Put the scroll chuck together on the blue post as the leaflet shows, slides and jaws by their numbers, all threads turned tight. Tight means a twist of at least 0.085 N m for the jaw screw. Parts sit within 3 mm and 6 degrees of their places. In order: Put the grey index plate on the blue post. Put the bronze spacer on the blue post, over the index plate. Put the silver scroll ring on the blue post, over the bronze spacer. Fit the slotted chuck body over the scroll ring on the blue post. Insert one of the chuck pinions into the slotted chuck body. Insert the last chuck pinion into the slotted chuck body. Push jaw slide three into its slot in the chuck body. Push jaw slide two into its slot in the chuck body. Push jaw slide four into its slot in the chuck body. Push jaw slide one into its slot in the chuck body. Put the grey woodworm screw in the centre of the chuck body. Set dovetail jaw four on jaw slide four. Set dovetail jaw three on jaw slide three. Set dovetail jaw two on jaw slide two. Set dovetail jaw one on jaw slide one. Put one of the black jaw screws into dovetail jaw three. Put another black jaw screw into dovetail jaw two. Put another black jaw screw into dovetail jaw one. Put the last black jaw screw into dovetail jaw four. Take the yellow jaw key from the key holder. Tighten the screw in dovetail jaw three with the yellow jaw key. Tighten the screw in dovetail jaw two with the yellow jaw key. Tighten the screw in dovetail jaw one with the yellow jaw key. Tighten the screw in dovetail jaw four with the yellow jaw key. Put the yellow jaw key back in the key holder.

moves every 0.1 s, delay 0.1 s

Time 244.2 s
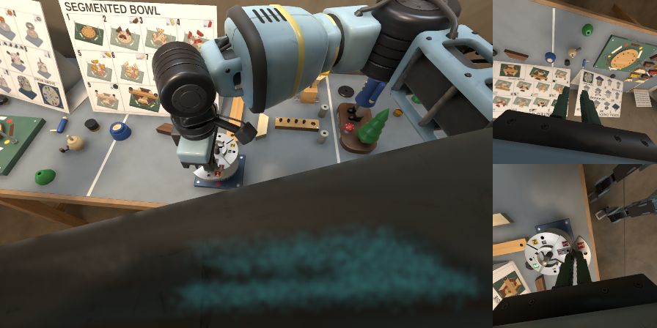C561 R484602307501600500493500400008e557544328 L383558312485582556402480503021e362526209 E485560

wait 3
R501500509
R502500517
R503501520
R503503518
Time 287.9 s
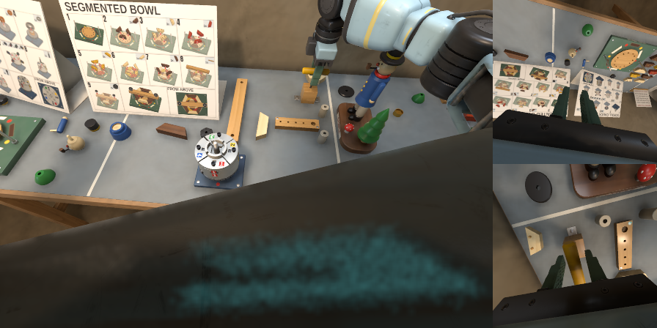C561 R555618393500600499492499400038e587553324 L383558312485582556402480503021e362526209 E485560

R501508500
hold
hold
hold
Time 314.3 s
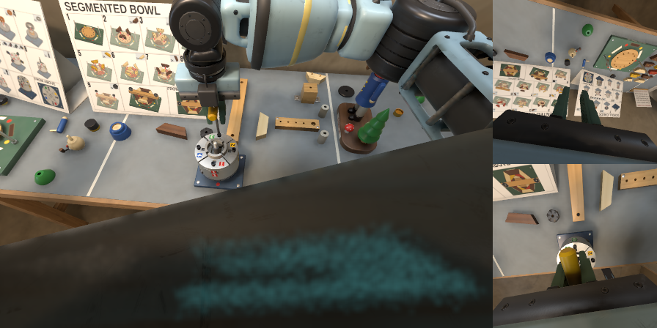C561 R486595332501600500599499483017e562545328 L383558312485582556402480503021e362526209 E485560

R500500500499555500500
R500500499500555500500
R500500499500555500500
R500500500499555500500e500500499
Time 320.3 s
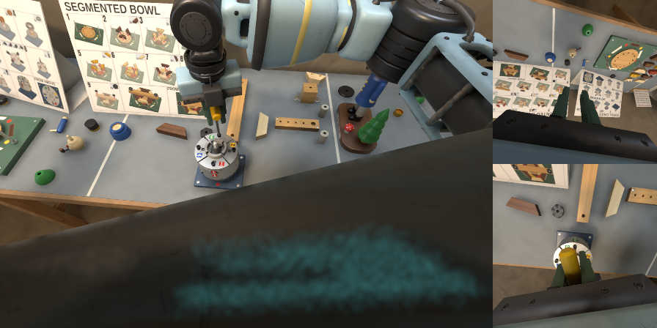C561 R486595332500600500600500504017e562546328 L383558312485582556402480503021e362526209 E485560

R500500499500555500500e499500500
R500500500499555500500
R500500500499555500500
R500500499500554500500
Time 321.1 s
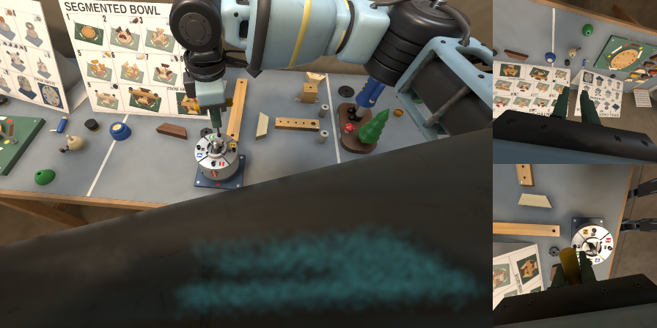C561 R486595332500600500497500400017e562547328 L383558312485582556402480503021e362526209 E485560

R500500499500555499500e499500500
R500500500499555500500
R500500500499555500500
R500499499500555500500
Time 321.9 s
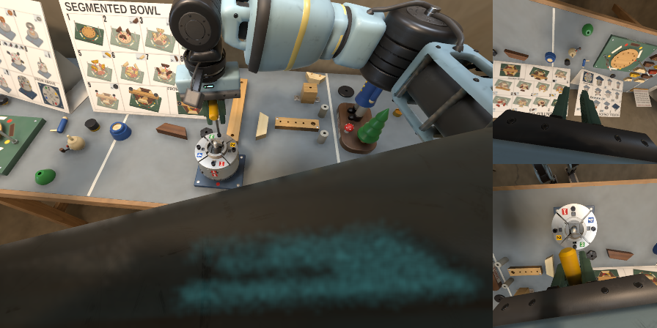C561 R486595332500600500400500509017e562550328 L383558312485581556402480503021e362526210 E485560

R500500500499555500500e500502500
R500500499500555500500
R501500499500551500500
R500500499500532500500
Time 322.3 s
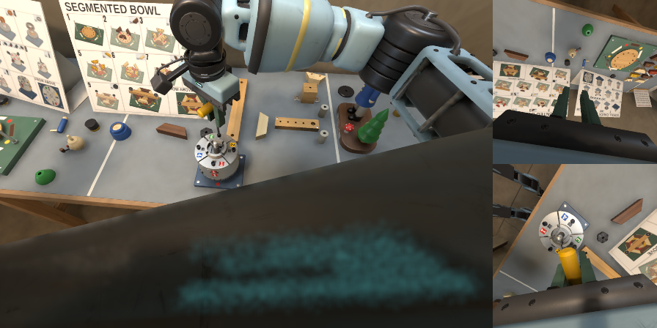C561 R486595332500600500446500584017e562551327 L383558312485582556402480503021e362526209 E485560

R500500500499512500500
R500500500500496500500
hold
hold
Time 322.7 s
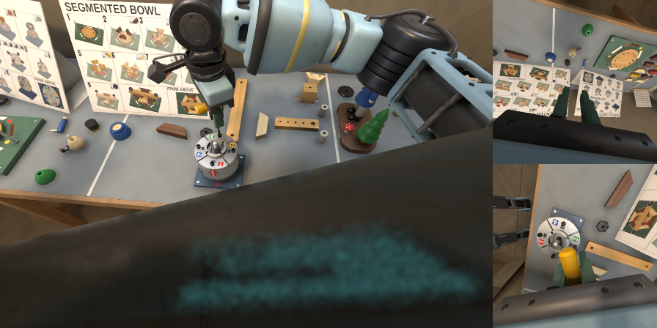C561 R486595332501600500450500587017e562551327 L383558312485582556402480503021e362526209 E485560

hold
hold
R499500500500504500500
R500500500500508500500
R500500500500509501500
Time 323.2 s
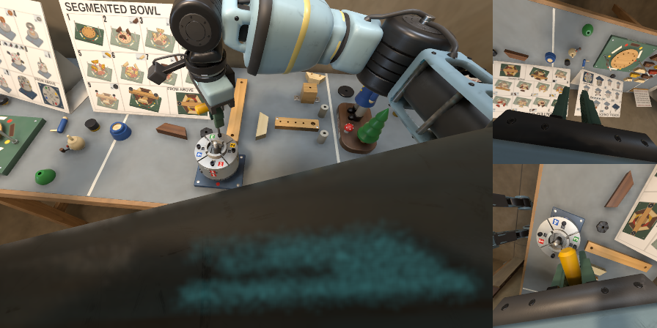C561 R486595332501600500455500589017e561552327 L383558312485582556402480503021e362526209 E485560

R500500500500509501500
R500500500500498500500
hold
hold
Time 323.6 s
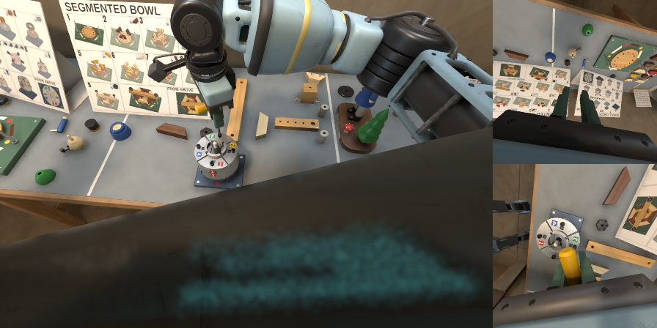C561 R486595332501600500456500590017e562552327 L383558312485582556402480503021e362526209 E485560

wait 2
R500495500500496500500
R500490500500490500500
R500487499500480500500
R502489498500471500500
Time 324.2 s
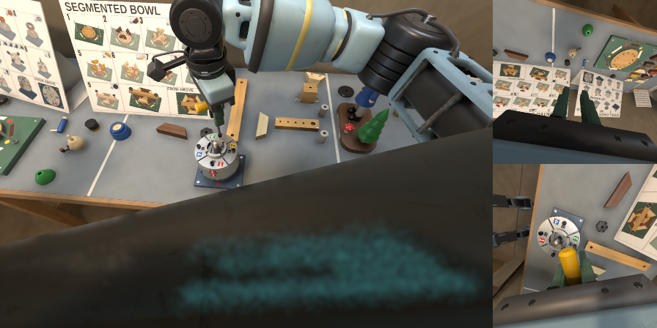C561 R486593332500600500447500585017e562550327 L383558312485582556402480503021e362526209 E485560

R503493497500461500500
R503497497500454500500e503494501
R502500497500450499500
R503500496500449499500
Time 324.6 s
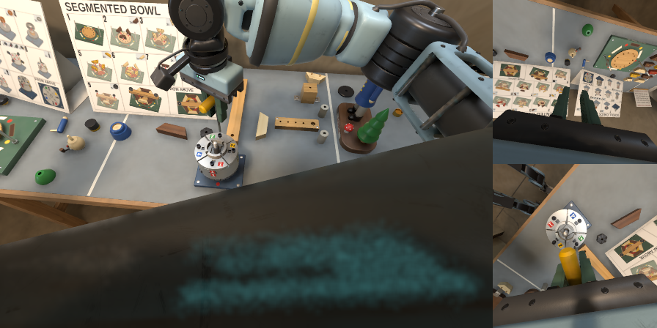C561 R487590331500600500408500539017e563548328 L383558312485582556402480503021e362526209 E485560

R503500496500449500500
R503500497500449500500
R504500496500449500500e505496500
R504500496500449500500e505495500
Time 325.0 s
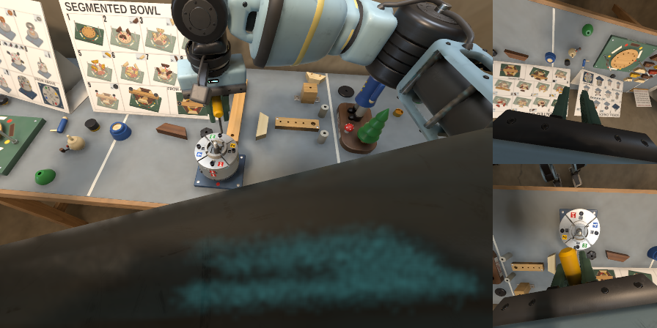C561 R488590329500600501407501464017e564547328 L383558312485582556402480503021e362526209 E485560

R503500496500449500500e505497500
R503501496500449500500
R503500497500449500500
R503499497500449500500
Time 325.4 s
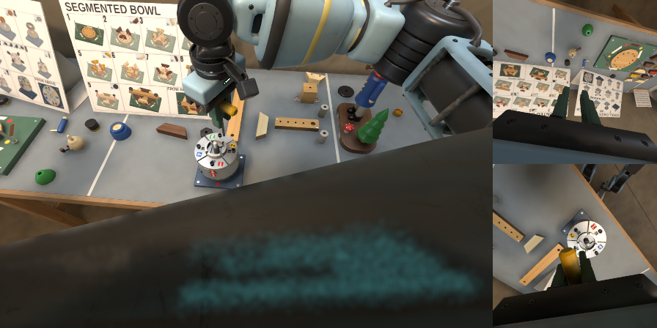C561 R490590328500600501458500409017e566547328 L383558312485582556402480503021e362526209 E485560

R503500496500449500500
R503500496500449500500
R503500496500449500500e503496500
R503500496500448500500
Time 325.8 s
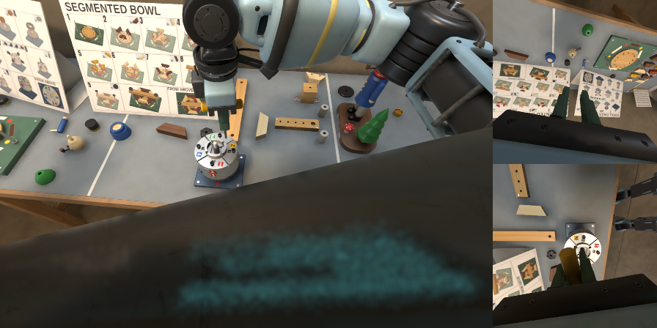C561 R491590326499600500532500405017e568547328 L383558312485582556402480503021e362526209 E485560

R504500496501448500500
R504500496500449500500
R503499496500449500500
R503499496500449500500
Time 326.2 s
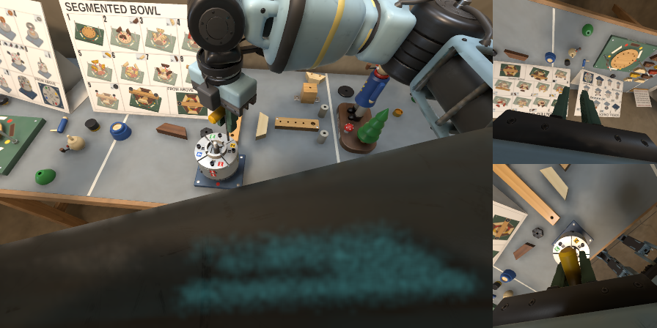C561 R493590324499600499589500455017e569547328 L383558312485582556402480503021e362526210 E485560

R503500496500449500500e502496500
R503500496500449500500
R503500496501450500500
R503500497500452500500
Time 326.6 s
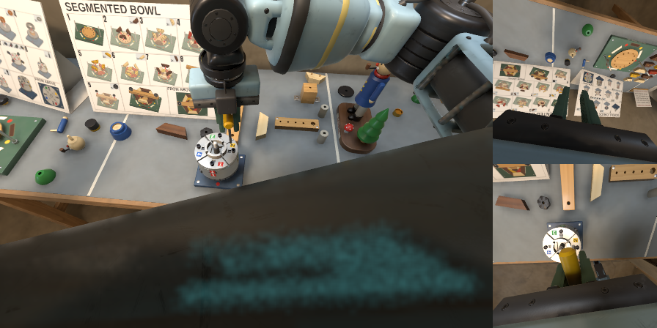C561 R494590323500600499596500529017e570546328 L383558312485581556402480503021e362526210 E485560

R503500498500459500500
R502500498500467500500
R502500498500476500500
R501499499500485500500
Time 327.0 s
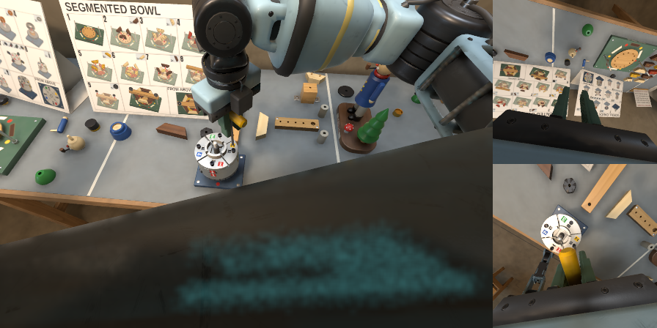C561 R495590321500600499565500576017e571546328 L383558312485582556402480503021e362526209 E485560

R500500500500493500500
R500500500
R500500500500499500500
hold
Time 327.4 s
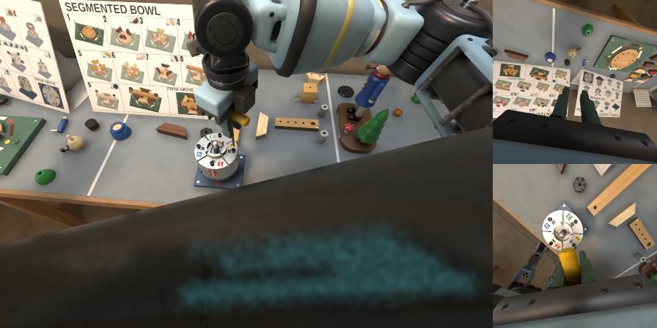C561 R495590321501600499557500582017e571546328 L383558312485582556402480503021e362526209 E485560

hold
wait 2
R500502499500503500500
R499505498500505500500
R499506498500505500500
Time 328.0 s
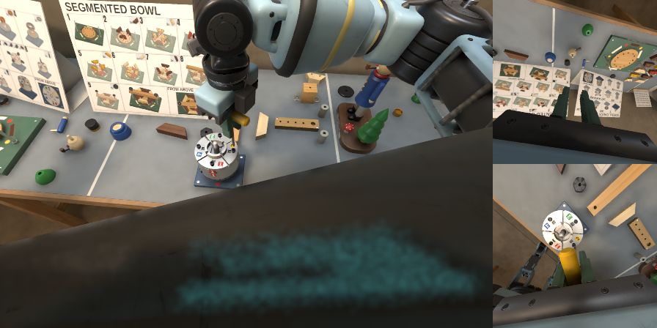C561 R495591321500600499559500581017e571547328 L383558312485582556402480503021e362526210 E485560

R500506499
R500505499e500499500
R500505500
R500504500
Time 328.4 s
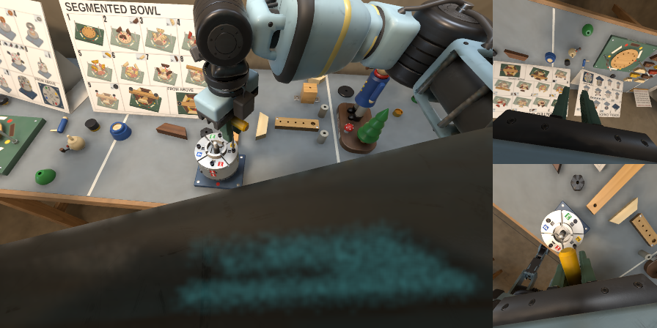C561 R495593321501600499561500579017e571547328 L383558312485582556402480503021e362526210 E485560

R499504500
hold
hold
hold
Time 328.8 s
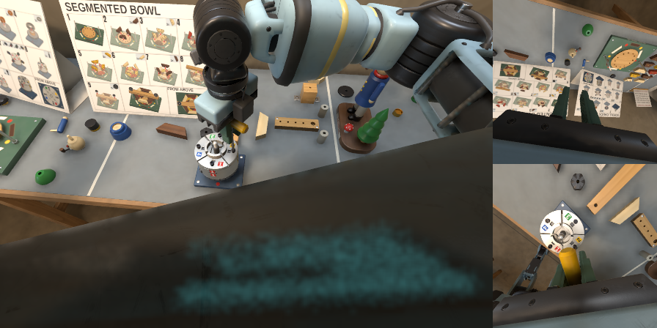C561 R495595321501600499561500579017e571548328 L383558312485581556402480503021e362526210 E485560

R500501501500524500500
R500501501500547500500
R500501500501555500500
R500501500501556500500
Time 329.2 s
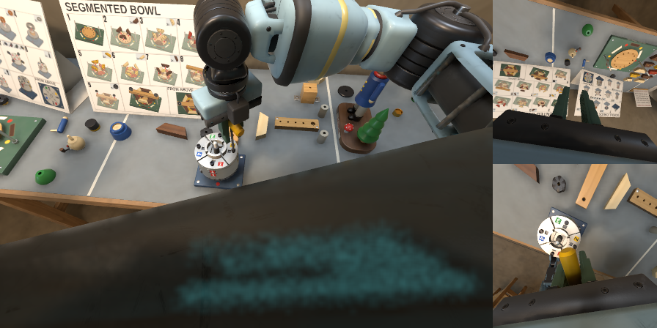C561 R495595321501600500597499526017e571549328 L383558312485582556402480503021e362526210 E485560

R500500500500556500500e500500500
R500500500500556500500
R500500500500556500500
R500500500500556500500
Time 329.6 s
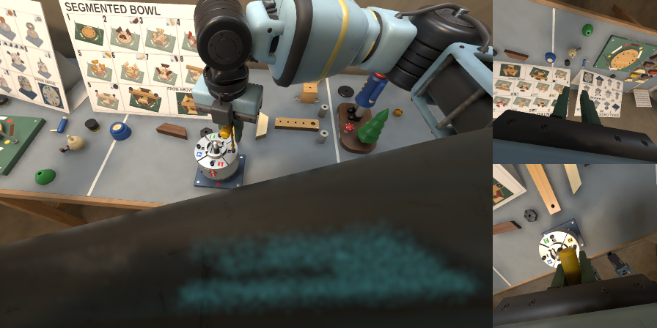C561 R495595320500600499589499455017e571550327 L383558312485582556402480503021e362526210 E485560

R499500500500556499500
R499500500500556499500e499500500
R500500500501556500500
R500500500501556500500
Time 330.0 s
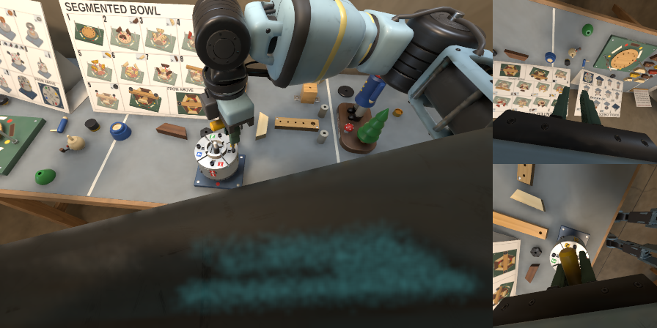C561 R495595320501600500526499403017e570550327 L383558312485581556402480503021e362526210 E485560

R500500500500556500500
R500500500500555500500
R500500500500555500500e500500500
R500500500500556500500
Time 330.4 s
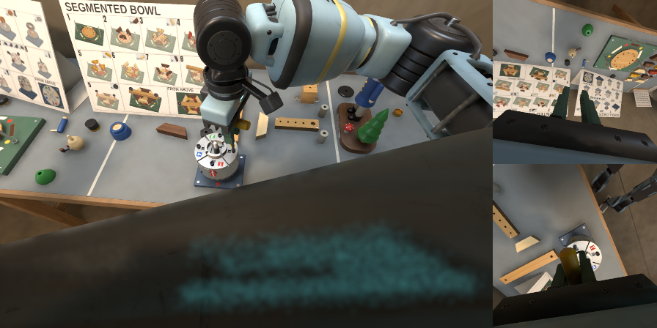C561 R495595320501600499437500422017e570552327 L383558312485582556402480503021e362526209 E485560

R500500500500556500500
R500500499501556500500
R499500499501556500500e500494501
R499500500500555500500e501487502
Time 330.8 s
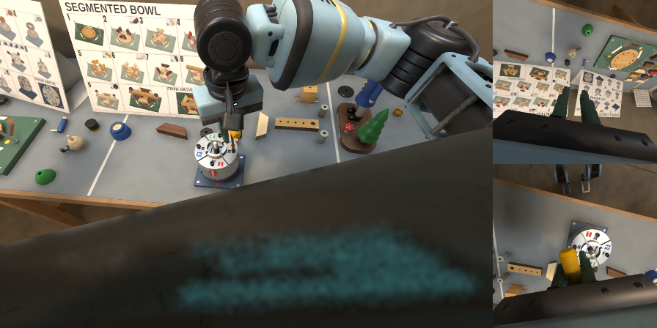C561 R495595320501600500401501484017e570552327 L383558312485582556402480503021e362526209 E485560

R499500501499555500500
R499500501500556500500
R499500500501556500500
R499500500501552500500e500500500
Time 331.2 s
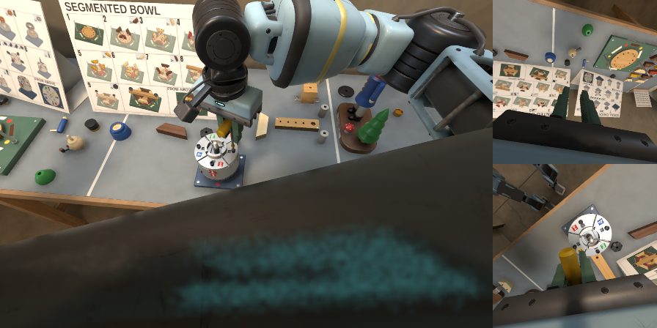C561 R495594320501600500422501562017e570551327 L383558312485582556402480503021e362526209 E485560

R500497500500533501500
R501494500500508501500
R500495500500479500500
R500498500500457500500
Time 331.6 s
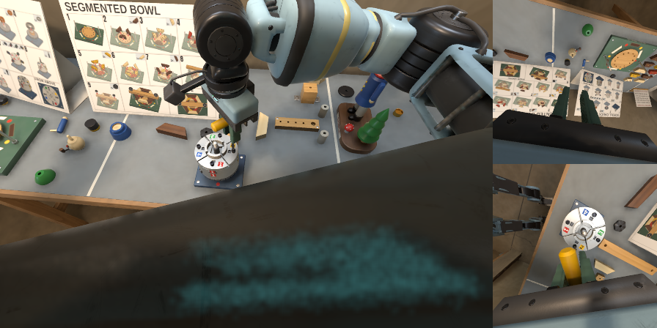C561 R495593320500600500432501573017e570550327 L383558312485581556402480503021e362526209 E485560

R500500499500447500500
R501500499500446500500
R501500500500446500500e501496500
R501500501499445500500
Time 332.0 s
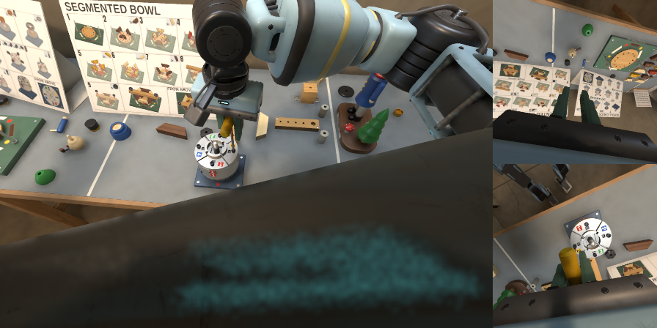C561 R495593320500600500400501502017e571549327 L383558312485582556402480503021e362526209 E485560

R500500501499445500500
R500500500500446500500
R500500500500446500500e500496500
R500500500500445500500
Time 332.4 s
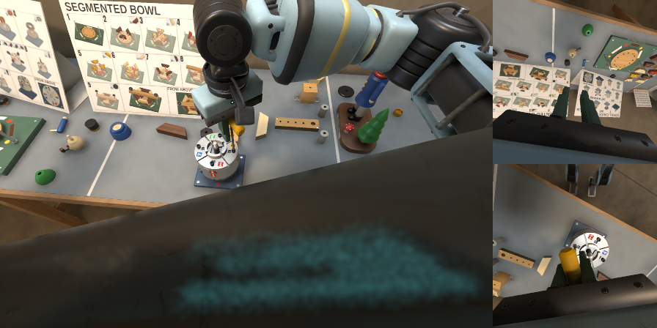C561 R495593320501600499438500422017e571548328 L383558312485581556402480503021e362526210 E485560

R500499500500445500500
R500500500500445500500
R500500500500445500500
R500500500500445500500e501497501
